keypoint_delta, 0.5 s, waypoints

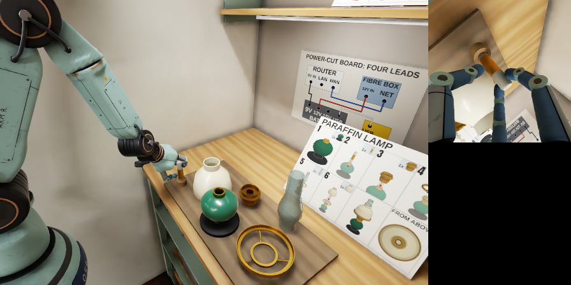R -144 507 708, 30 74 60, 33 -67 66, 32, tips 0 -36 146, 16 8 148, -16 8 148. Camera 613, -1 50 87, 100 2 0

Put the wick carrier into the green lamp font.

R497447495528491495528511470t500500500i490498496m511498496
